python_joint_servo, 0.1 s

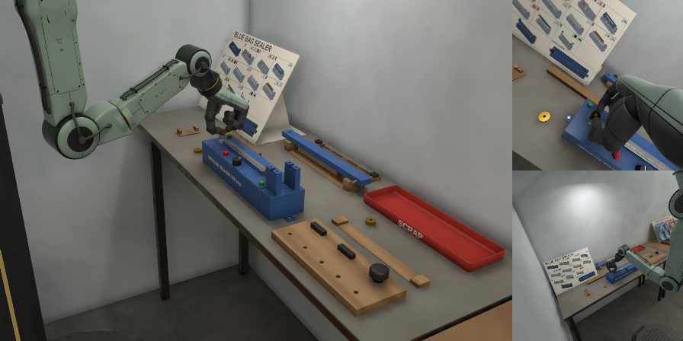R joints -5 -5 120 2 -80 8, 520 76 91, -4 11 -99, 100 0 -4, 6, tips 22 38 129, 25 71 130, 8 54 75, -13 52 68. Torso joints 686. Base. Camera -225 -1154 671, 51 74 -43, 83 -56 2
arm.servo_j([-0.095, -0.086, 2.094, 0.035, -1.395, 0.139])
arm.gripper.move(0.006)
arm.move_thumb(0.022, 0.038, 0.129)
arm.move_index(0.025, 0.071, 0.130)
arm.move_middle(0.008, 0.054, 0.075)
arm.move_ring(-0.013, 0.052, 0.068)
torso.move(0.686)
base.move(0.000, 0.000, 0.000)

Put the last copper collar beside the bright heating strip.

arm.servo_j([-0.096, -0.088, 2.090, 0.035, -1.388, 0.139])
arm.gripper.move(0.000)
arm.move_thumb(0.023, 0.043, 0.127)
arm.move_index(0.025, 0.067, 0.128)
arm.move_ring(-0.013, 0.051, 0.068)
